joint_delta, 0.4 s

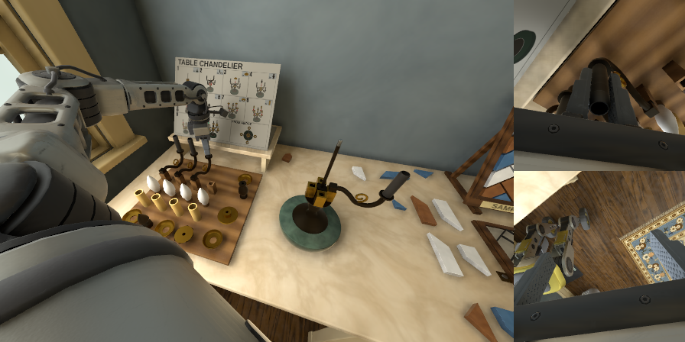R joints 24 115 14 110 129 -115 26, 250 -390 441, 0 0 -100, 0 -100 0, 110. L joints 97 74 -113 75 -83 77 -40, 424 524 113, -2 -1 -100, -64 -77 2, 19. Torso joints 473. Base. Head 36 44. Camera 106 49 511, 58 43 -69, 59 -80 0

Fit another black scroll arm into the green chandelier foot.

L531508518509492548503481
